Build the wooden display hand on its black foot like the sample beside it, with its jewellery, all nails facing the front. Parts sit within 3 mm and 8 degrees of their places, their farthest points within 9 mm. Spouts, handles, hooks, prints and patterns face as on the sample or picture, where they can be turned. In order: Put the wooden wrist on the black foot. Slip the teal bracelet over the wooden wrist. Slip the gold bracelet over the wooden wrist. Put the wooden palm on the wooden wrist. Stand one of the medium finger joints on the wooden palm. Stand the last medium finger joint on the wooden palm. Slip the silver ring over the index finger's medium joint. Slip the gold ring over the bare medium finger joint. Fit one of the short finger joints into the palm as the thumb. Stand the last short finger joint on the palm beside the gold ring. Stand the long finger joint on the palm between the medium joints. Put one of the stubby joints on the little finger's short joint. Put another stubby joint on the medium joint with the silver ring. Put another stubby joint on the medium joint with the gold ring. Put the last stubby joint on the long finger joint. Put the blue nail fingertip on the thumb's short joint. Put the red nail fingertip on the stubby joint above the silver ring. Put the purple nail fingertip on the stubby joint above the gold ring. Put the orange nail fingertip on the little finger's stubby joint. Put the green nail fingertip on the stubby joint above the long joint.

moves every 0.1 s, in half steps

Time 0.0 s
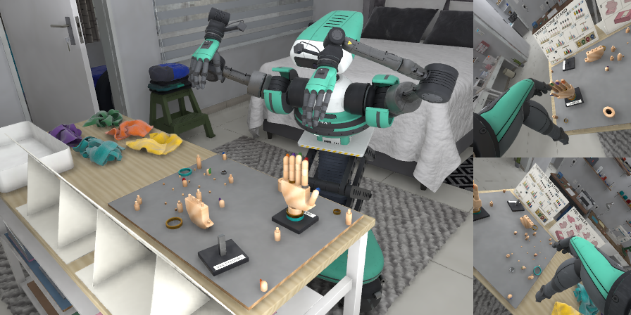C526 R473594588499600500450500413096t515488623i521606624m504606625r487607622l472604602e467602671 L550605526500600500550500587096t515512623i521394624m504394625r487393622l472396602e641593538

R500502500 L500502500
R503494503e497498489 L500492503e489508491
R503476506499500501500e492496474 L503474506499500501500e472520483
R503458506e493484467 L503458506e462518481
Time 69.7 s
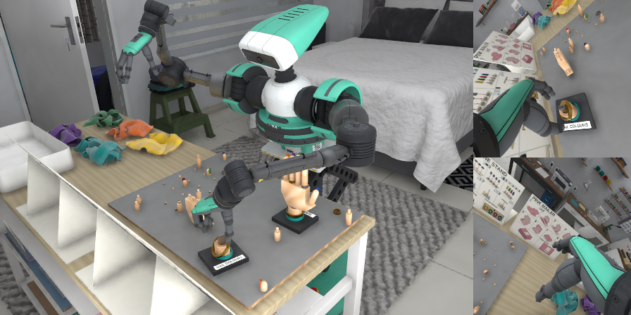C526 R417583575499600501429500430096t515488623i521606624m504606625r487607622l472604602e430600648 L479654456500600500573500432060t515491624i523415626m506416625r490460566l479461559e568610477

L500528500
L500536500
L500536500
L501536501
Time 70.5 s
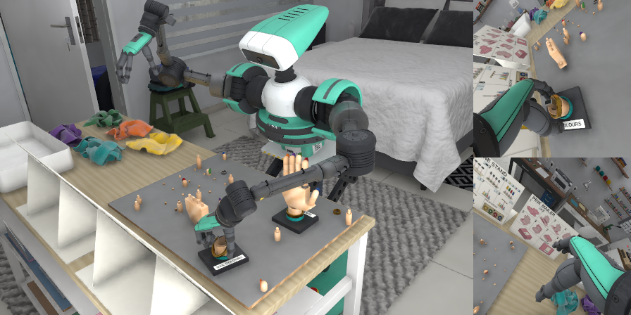C526 R417583576499600501429500430096t515488623i521606624m504606625r487607622l472604602e430600648 L480667456500600500573500432060t515491624i523415626m506416625r490460566l479461559e568616477

hold
hold
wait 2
Lt500497500i500502500m500503500
Lt500492500i500508500m500508500
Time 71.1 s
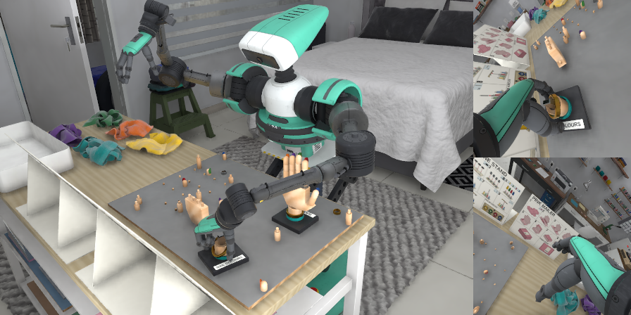C526 R417583575499600501429500430096t515488623i521606624m504606625r487607622l472604602e430600648 L479668456500600500573500432059t515490624i523416626m506416625r490460566l479461559e568616477

Lt500498500i500501500m500501500
Lt500494500i500502500m500503500r500500499l500500499
Lt500497500i500504500m500504500r500500501l500501500
Lt500496500
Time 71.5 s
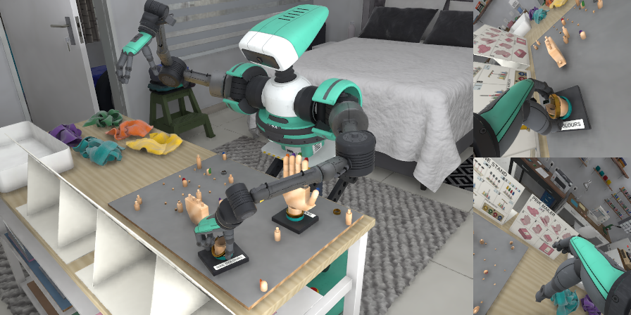C526 R417583575499600501429500430096t515488623i521606624m504606625r487607622l472604602e430600648 L479668456500600500573500432048t515484624i523421626m506422625r490460566l479461559e568616477

Lt500497500i500505500m500504500r500500501l500500501
Lt500497500i500501500
Lt500492499i500503499m500504499r500500498l500499498
Lt499500500i500502500m500501500r500500499l500500499
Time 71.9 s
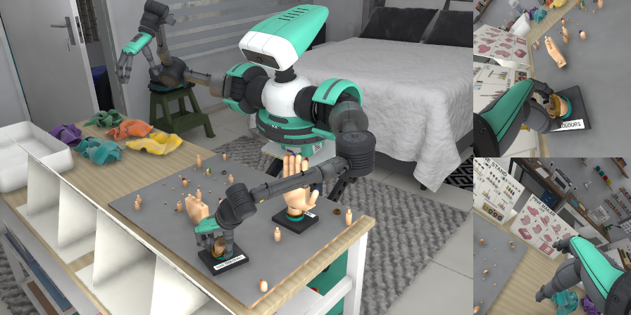C526 R417583575499600501429500430096t515488623i521606624m504606625r487607622l472604602e430600648 L479668456500600500573500432039t515480624i523425625m506426625r490460566l479461559e568616477

Lt500496499i500504499m500503499
L500502500t501492498i500505499m500504499r500500497l500500498
Lt500494499m500503499l501500497
Lt500497500i500502500m500501500r500500497
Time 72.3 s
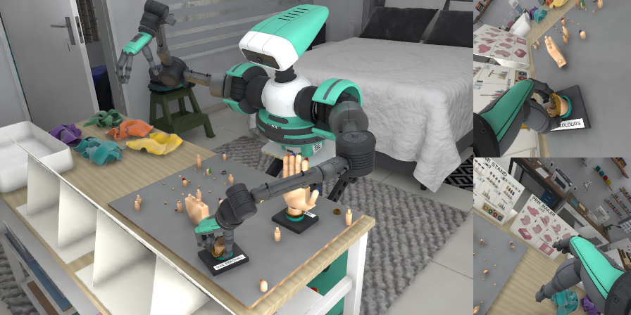C526 R417583575499600501429500430096t515488623i521606624m504606625r487607622l472604602e430600648 L479668456500600500574500432033t515477624i524428625m506430624r490460563l479461557e568616477

Lt500499500r500499498l500499498
Li500501500m500499501
Lt500499500l500499500
L500500500r499500501l500500501
Lt501499500l500501502e500488500
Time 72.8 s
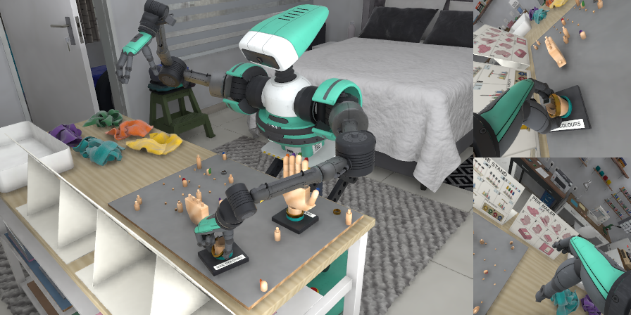C526 R417583575499600501429500430096t515488623i521606624m504606625r487607622l472604602e430600648 L479668456500600500573500432035t515479624i524428625m506429625r490459562l479460556e568616477

L500498500r500500502
L500496500500498500500
L500494500500494500500t500500501r500500502l501500501
L500492500500490500500
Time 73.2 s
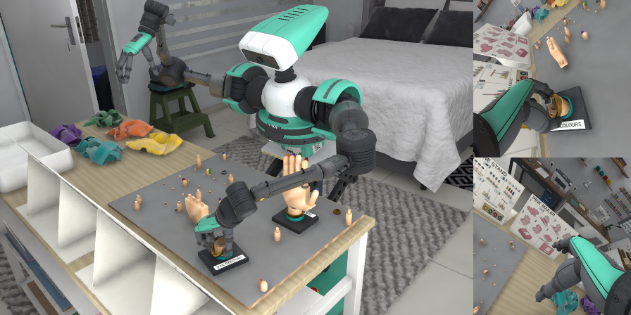C526 R417583575499600501429500430096t515488623i521606624m504606625r487607622l472604602e429600648 L479667456500600500575500434036t515479625i524429625m506429625r490459564l479461557e568615476

L503494500500480500500t500499500l500500501
L504496499500468500500l500500501
L504498499500464500500
L504498499500468500500
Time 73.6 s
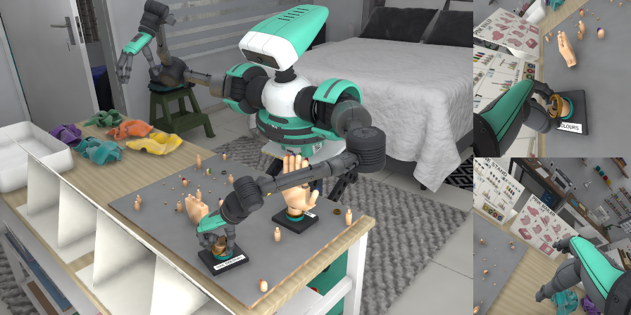C526 R417583575499600501429500430096t515488623i521606624m504606625r487607622l472604602e430600648 L480666456500600500588500452035t514479625i524429625m506429625r490459565l479461558e574613476

L503498500500480500500
L500500500
hold
hold
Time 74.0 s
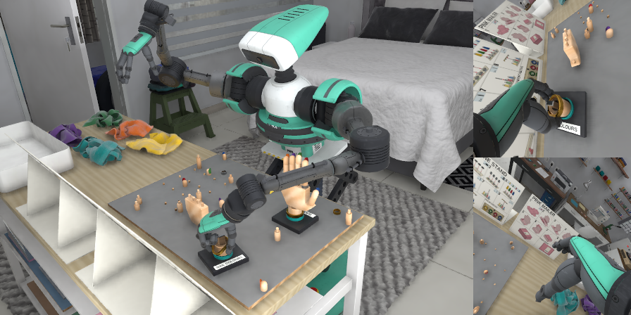C526 R417583575499600501429500430096t515488623i521606624m504606625r487607622l472604602e429600648 L480666456500600500590500457035t514479624i524429625m506429625r490459565l479461558e576613476

hold
L500504503500510500500
L499504501500522500500t501502500i500498501m500497500r500500501
L499504501500528500500t501508500i500492501m500491500l500500501
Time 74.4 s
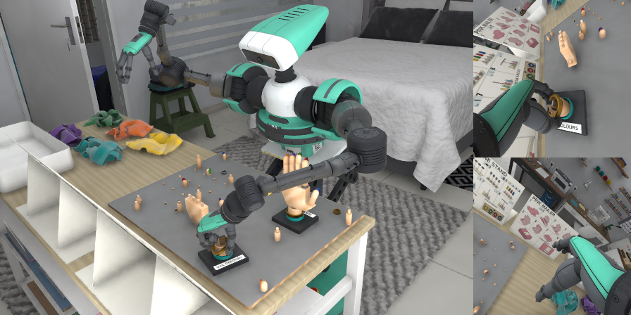C526 R417583575499600501429500430096t515488623i521606624m504606625r487607622l472604602e430600648 L480666456500600500586500448038t515480624i524427625m506427625r490459565l479461559e574614476

L497504503500528500500t500511500i500488500m500488500r500500501
L499502501500528500500t500509500m500490500e472496503
L497496503500526500500
L499480501500516500500i500498500
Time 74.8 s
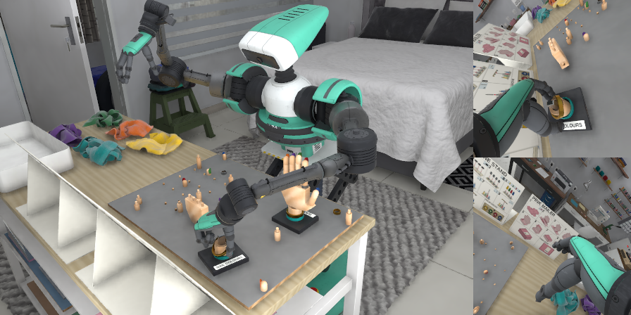C526 R417583575499600501429500430096t515488623i521606624m504606625r487607622l472604602e430600648 L479665456500600500574500433059t515490625i524416625m506416625r490459566l478461559e569614476

L500466500
L500454500
L501454501
L500454500
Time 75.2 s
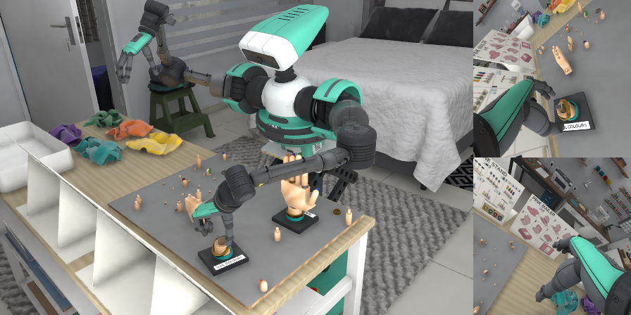C526 R417583575499600501429500430096t515488623i521606624m504606625r487607622l472604602e430600648 L479656456500600500574500432060t515491624i524416625m506416625r490459566l478461559e568611477

L500460500
L500474500
hold
hold
hold
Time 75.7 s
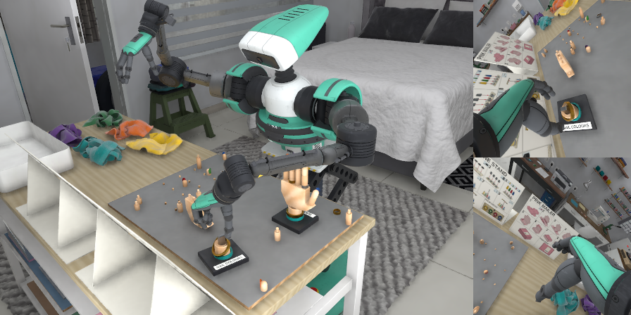C526 R417583575499600501429500430096t515488623i521606624m504606625r487607622l472604602e430600648 L479651456500600500574500433060t515491624i524416625m506416625r490459566l478461559e568609477

L499480501500506500500e489482503
L499464501500514500500e480476506
L499484501500522500500
L500526503500524500500
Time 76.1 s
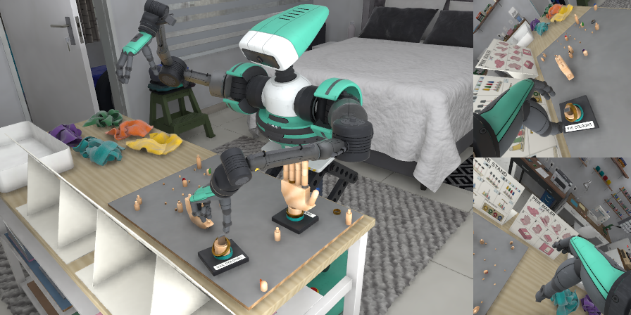C526 R417583576499600501429500430096t515488623i521606624m504606625r487607622l472604602e430600648 L479647457500600500567500426060t515491624i524416625m506416625r490459566l478461559e564607477

L500540500500518500500
L501536499500510500500
L500522500
L501514501499502499500
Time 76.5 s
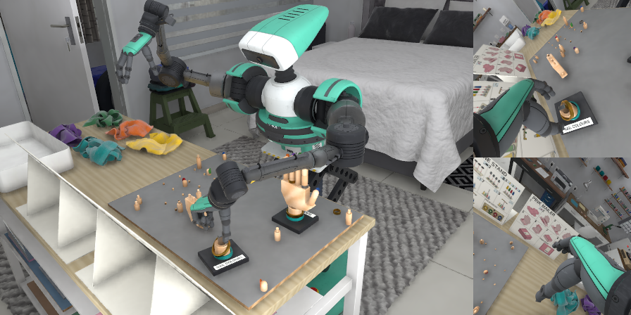C526 R417583575499600501429500430096t515488623i521606624m504606625r487607622l472604602e430600648 L479653456500600500561500420060t515491624i524416625m506416625r490459566l478461559e561610478

hold
hold
L500502500
hold
L500504500
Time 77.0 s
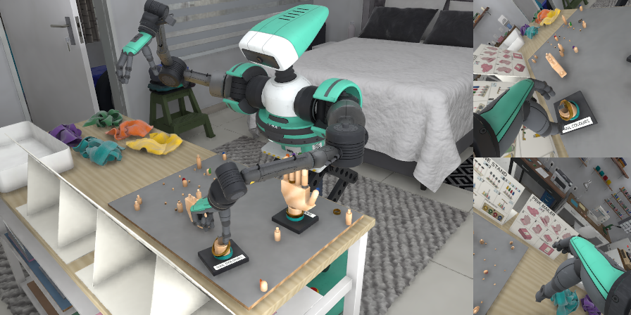C526 R417583575499600501429500430096t515488623i521606624m504606625r487607622l472604602e430600648 L479654456500600500560500420060t515491624i524416625m506416625r490459566l478461559e561610478

L500514500
L501528501501500501500
L501536501
L500536500
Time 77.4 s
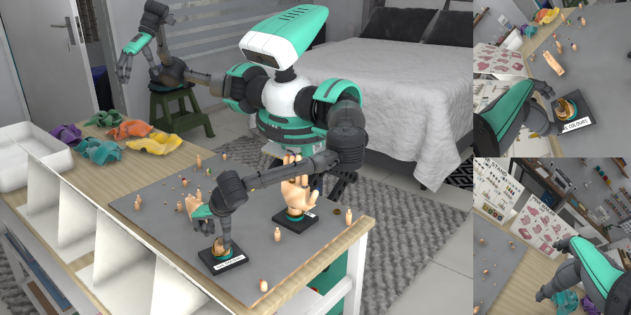C526 R417583575499600501429500430096t515488623i521606624m504606625r487607622l472604602e430600648 L479660457500600500560500420060t515491624i524416625m506416625r490459566l478461559e562613478

L500534500
L500536503
L500536503e500504500
L500534500
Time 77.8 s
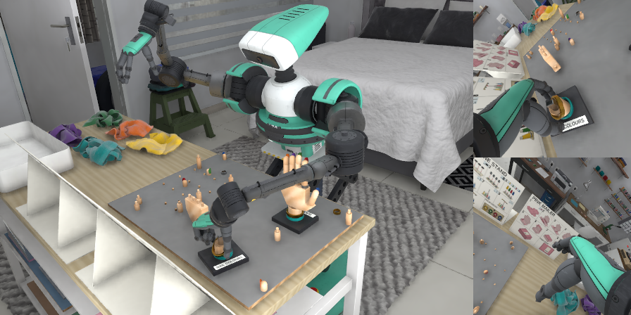C526 R417583575499600501429500430096t515488623i521606624m504606625r487607622l472604602e430599648 L479667457500600500560500420060t515491624i524416625m506416625r490459566l478461559e561615478

L500520500
hold
hold
hold
Lt500495500i500506500m500505500
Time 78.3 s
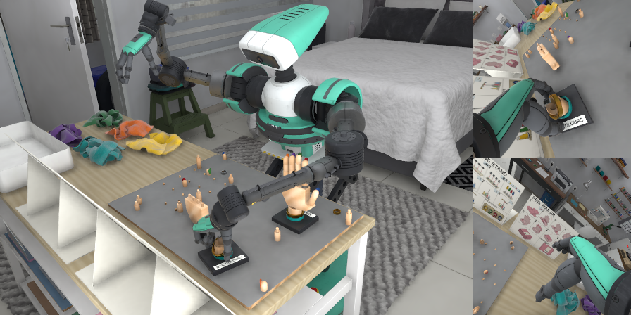C526 R417583575499600501429500430096t515488623i521606624m504606625r487607622l472604602e430599649 L479668457500600500560500420060t515490624i524416625m506416625r490459566l478461559e561616478

Li500511500m500510500
Lt500495500i500505500m500505500
L500502500t500496500i500505500m500505500
Lt500496500m500503500
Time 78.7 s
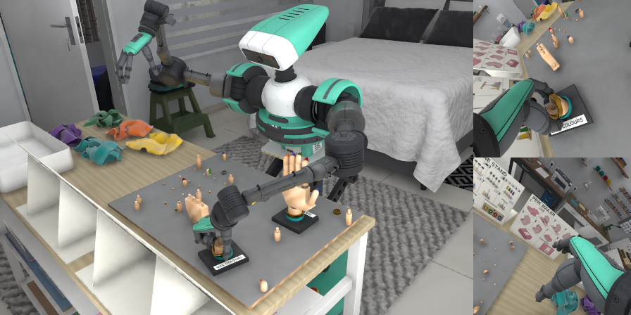C526 R417583575499600501429500430096t515488623i521606624m504606625r487607622l472604602e430599649 L479668457500600500560500420045t515484625i524425625m506424625r490459566l478461559e561616478

Lt500496500
Lt500498500
Lt500494499i500504499m500503499r500500499l501500499
Lt500498500i500501500m500501500r500501500l501500500
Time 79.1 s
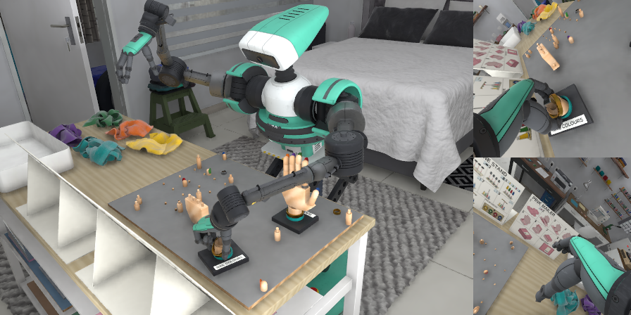C526 R417583575499600501429500430096t515488623i521606624m504606625r487607622l472604602e430599649 L479668457500600500560500420038t515480624i524428625m506428625r490460565l479461559e561616478

Li500499500m500499500r500500501
Lr500500501l500500501
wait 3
L500500500
L500496500
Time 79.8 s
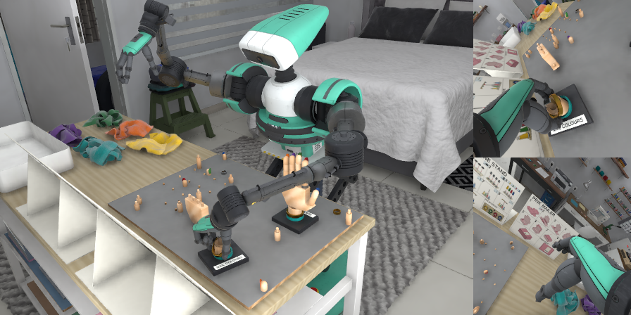C526 R417583575499600501429500430096t515488623i521606624m504606625r487607622l472604602e430599649 L479668457500600500560500420040t515481625i524426625m506426625r490460566l479461560e561616478

L500494500500498500500
L500494500500494500500
L501494499500484500500
L503494497500472500500
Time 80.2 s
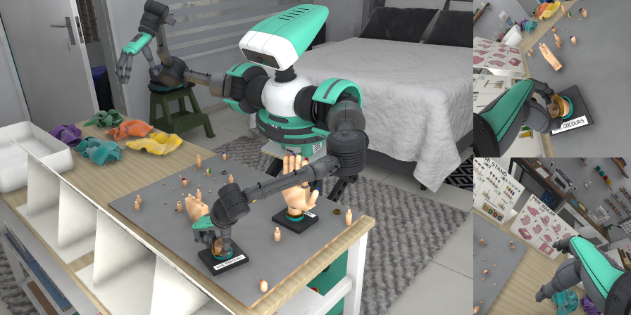C526 R417583575499600501429500430096t515488623i521606624m504606625r487607622l472604602e430599649 L479667457500600500564500423040t515481625i524426625m506426625r490460566l479461560e563615477

L504496499501466501500
L504498499501464501500
L501500499500472500500
L500500500
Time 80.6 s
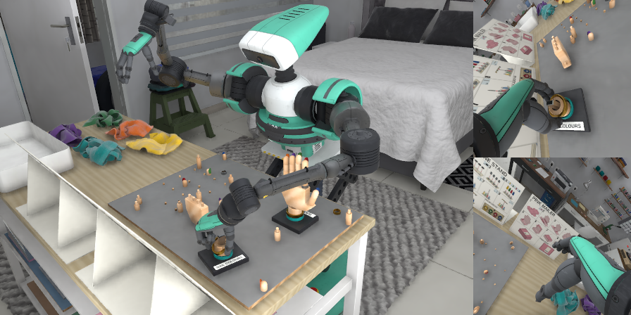C526 R417583575499600501429500430096t515488623i521606624m504606625r487607622l472604602e430599649 L479666456500600501580501441040t515480625i524426625m506426625r490460566l479461560e571614476

hold
hold
hold
L501504501500512500500t500505499i500495500m500495500
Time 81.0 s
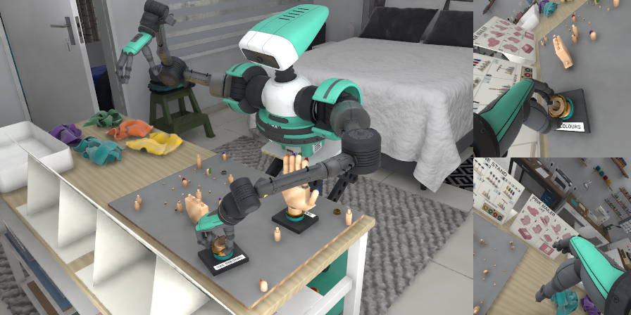C526 R417583575499600501429500430096t515488623i521606624m504606625r487607622l472604602e430599649 L479666456500600501581501441040t515481625i524426625m506426625r490460566l479461560e571614476

L500504503500522500500t500512499i500490500m500490500
L497504503500526500500t500511500e472496503
L497504503500528500500t500506500
L499502501500528500500t500501500
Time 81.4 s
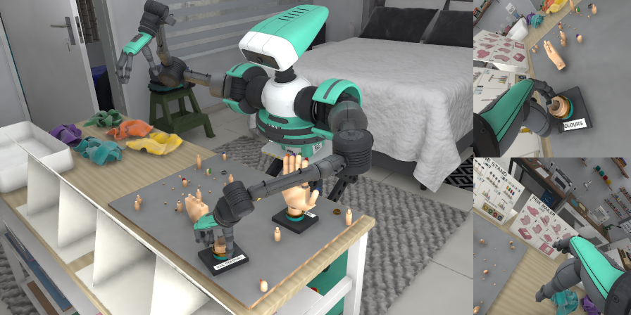C526 R417583575499600501429500430096t515488623i521606624m504606625r487607622l472604602e429600648 L479666457500600501568501426061t515492624i524416625m506416625r490460566l479461560e566615477

L499496501500526500500
L500480500500516500500
L500464500
L500454500
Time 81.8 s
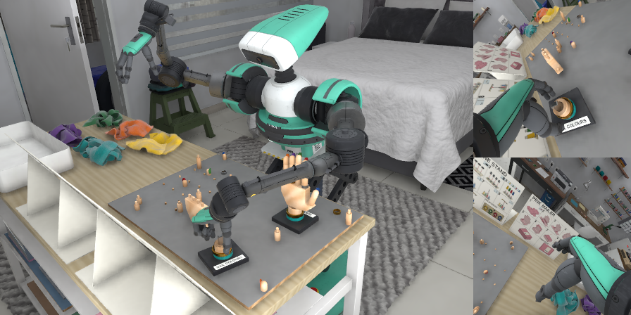C526 R417583575499600501429500430096t515488623i521606624m504606625r487607622l472604602e429600648 L479661457499600501560501420060t515491624i524416625m506416625r490460566l479461560e561614477

L500454500
L501456501e499472501
L500458500
L500474500
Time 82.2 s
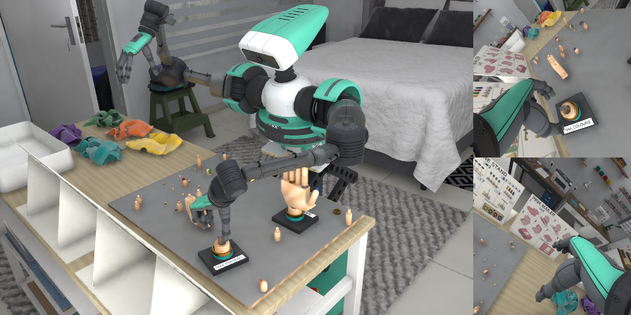C526 R417583576499600501429500430096t515488623i521606624m504606625r487607622l472604602e430600648 L479651457499600501560501420060t515491624i524416625m506416625r490460566l479461560e561609478

hold
hold
hold
L501494501500492500500i500499500m500499500
L501488501500482500500
